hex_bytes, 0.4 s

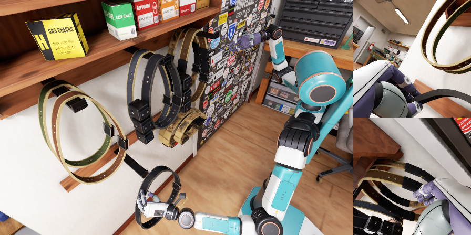R 329 390 1013, -65 12 -75, -70 27 66, 93, tips 15 -10 122, 21 103 119, 4 105 123, -13 105 119, -28 101 98. L -185 800 387, -62 14 77, 74 41 53, 0, tips 16 -38 122, 24 -51 120, 6 -54 123, -12 -54 119, -27 -51 106. Camera 1702, -3 67 74, 100 4 0

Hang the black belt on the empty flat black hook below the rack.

8007FE7F47FE8018000008008008008008008008008008008008008008008008006E77E18167FE801800FFF800800800800800800800800800800800800800800800
